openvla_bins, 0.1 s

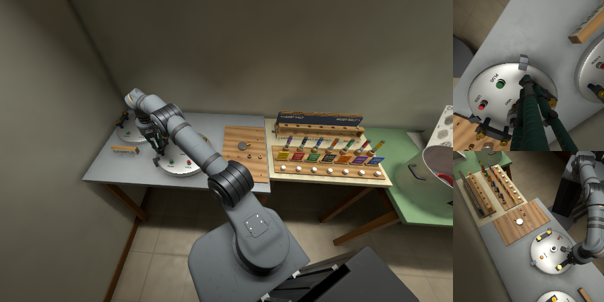R -357 -19 942, 0 62 78, -98 -14 11, 24. Base. Head -28 51. Camera 832, 0 -63 -78

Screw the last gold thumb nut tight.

128 128 128 128 156 162 29 128 128 128 128 128
